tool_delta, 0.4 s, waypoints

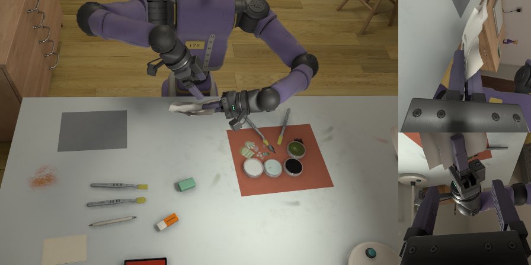R 68 712 623, 58 81 -6, 10 1 100, 60. L 96 796 612, -90 42 8, -35 -83 43, 2. Camera 958, 8 83 55, 100 -9 0

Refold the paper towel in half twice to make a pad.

R503505500499494500500 L500500500500500583498
